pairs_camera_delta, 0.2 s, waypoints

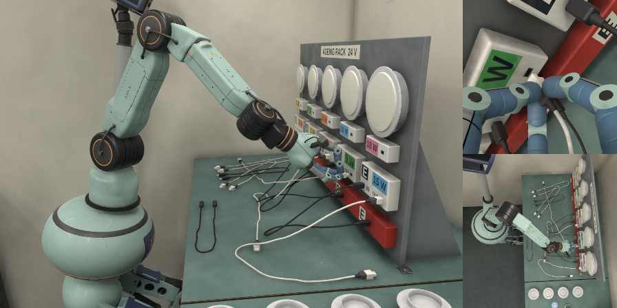R 269 47 891, 83 51 22, -55 82 18, 6, tips 0 -7 143, 12 4 144, -12 4 144. Base. Camera 1252, -4 -96 -29

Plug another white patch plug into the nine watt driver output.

position x=+5 y=+0 z=+0 rotation rx=+0.0 ry=+0.0 rz=-0.3 grip=-3 thumb thumb_x=+0 thumb_y=+0 thumb_z=+0 index index_x=-23 index_y=-3 index_z=-13 middle middle_x=+22 middle_y=-2 middle_z=-13 | base forward=+0 left=+0 turn_left=+0.0
